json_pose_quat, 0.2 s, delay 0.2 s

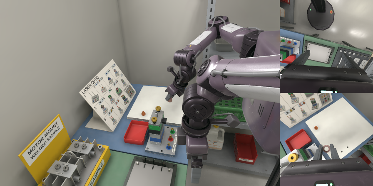R 389 -366 168, 38 -33 -86, -66 -75 0, 25. L 323 131 303, 0 0 -100, 0 100 0, 110. Base. Camera 387 491 782, 15 -82 -56, -99 -12 -9
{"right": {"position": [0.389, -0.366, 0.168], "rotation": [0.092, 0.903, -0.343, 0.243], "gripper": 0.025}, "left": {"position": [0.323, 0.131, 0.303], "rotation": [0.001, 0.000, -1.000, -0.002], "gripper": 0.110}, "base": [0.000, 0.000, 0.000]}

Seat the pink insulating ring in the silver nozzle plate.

{"right": {"position": [0.421, -0.297, 0.206], "rotation": [0.056, 0.943, -0.209, 0.254], "gripper": 0.000}, "left": {"rotation": [0.001, 0.000, -1.000, -0.001]}}
